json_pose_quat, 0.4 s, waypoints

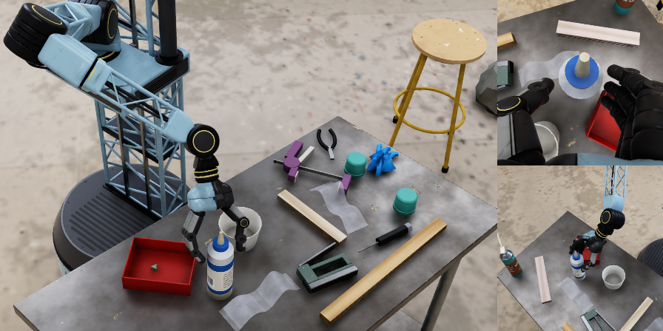R 377 763 158, 35 50 -79, 82 -57 0, 85, tips 0 -57 176, 30 52 178, 0 52 178, -30 51 178. Camera 1259 1466 1553, -58 -41 -70, -61 79 4
{"arm": {"position": [0.377, 0.763, 0.158], "rotation": [0.150, -0.839, -0.437, -0.288], "gripper": 0.085, "thumb": [0.000, -0.057, 0.176], "index": [0.030, 0.052, 0.178], "middle": [0.000, 0.052, 0.178], "ring": [-0.030, 0.051, 0.178]}}

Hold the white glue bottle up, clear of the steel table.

{"arm": {"position": [0.386, 0.773, 0.139], "rotation": [0.151, -0.838, -0.437, -0.289], "gripper": 0.080, "thumb": [0.000, -0.054, 0.176], "index": [0.030, 0.049, 0.178], "middle": [0.000, 0.049, 0.178], "ring": [-0.030, 0.049, 0.178]}}
